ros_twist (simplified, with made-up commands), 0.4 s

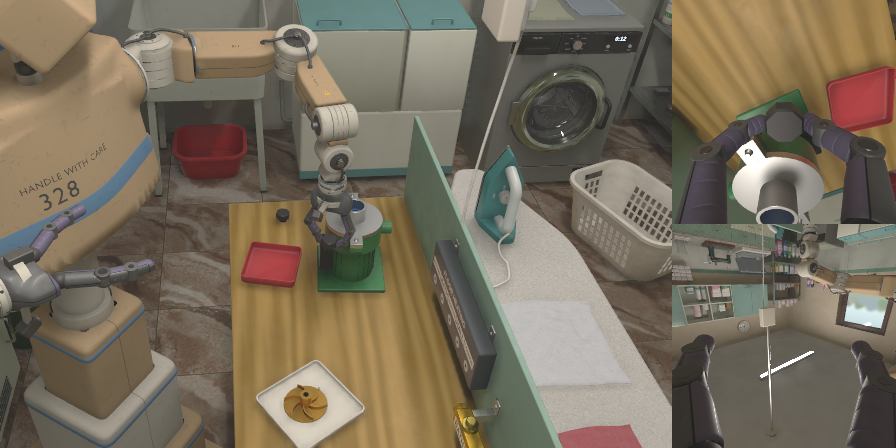R 363 -212 619, 23 97 -7, -97 24 4, 126, tips 0 -74 146, 0 74 147. L 395 377 201, 0 1 -100, -99 -13 0, 29, tips 0 23 145, 0 -22 146. Base. Camera 926 -703 1226, -34 70 -63, 88 47 5

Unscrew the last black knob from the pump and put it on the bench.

right_twist: {linear: {x: 0.001, y: 0.000, z: 0.000}, angular: {x: 0.00, y: 0.00, z: 0.00}}
right_gripper: {position: 0.126}
right_thumb: {thumb_x: 0.000, thumb_y: 0.000, thumb_z: 0.000}
right_index: {index_x: 0.000, index_y: 0.000, index_z: 0.000}
left_twist: {linear: {x: -0.048, y: -0.074, z: -0.122}, angular: {x: -0.01, y: 0.01, z: -1.62}}
left_gripper: {position: 0.014}
left_thumb: {thumb_x: 0.000, thumb_y: 0.000, thumb_z: 0.000}
left_index: {index_x: 0.000, index_y: 0.000, index_z: 0.000}
cmd_vel: {linear: {x: 0.000, y: 0.000}, angular: {z: 0.000}}
